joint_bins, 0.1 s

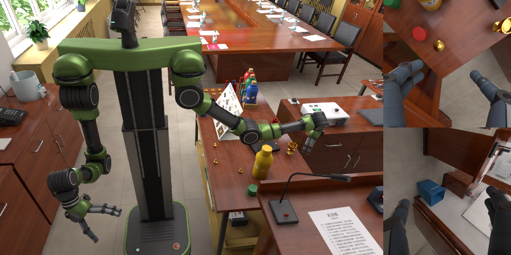R joints 5 -1 136 12 -112 -90, 459 -123 357, 25 76 -60, -28 65 70, 126, tips 0 -75 146, 12 74 147, -12 74 147. L joints 88 45 60 -29 -78 -132, 49 905 295, 0 0 -100, -73 69 0, 80, tips 0 49 146, 12 -48 147, -12 -48 147. Torso joints 724. Base. Camera 972 139 1217, -78 9 -62, 10 99 1

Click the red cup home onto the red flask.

128 128 128 128 128 128 255 128 128 128 128 128 128 128 128 128 128 128 127 128 128 128 163 128 128 128 128 128 128 128 128 128 128 132 128 128
